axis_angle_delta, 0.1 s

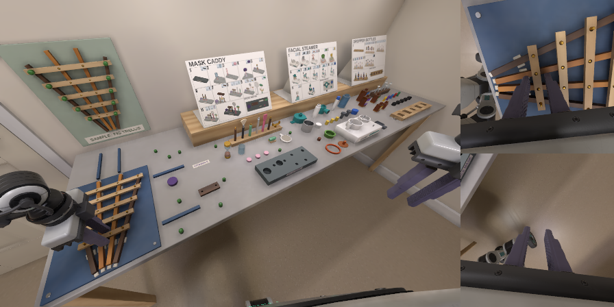R 289 -462 198, 1 0 -100, -62 -79 0, 30. L 354 356 32, 1 -1 -100, 94 34 0, 30. Base. Head -7 45. Camera 151 -10 543, 70 -9 -71, -13 -99 0

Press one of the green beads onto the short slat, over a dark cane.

right position: 0.0 0.0 0.0
left position: 0.1 0.0 0.4; rotation: -0.21 -0.97 -0.09 0.1; gripper: 3.0
base: 0.0 0.0 0.0
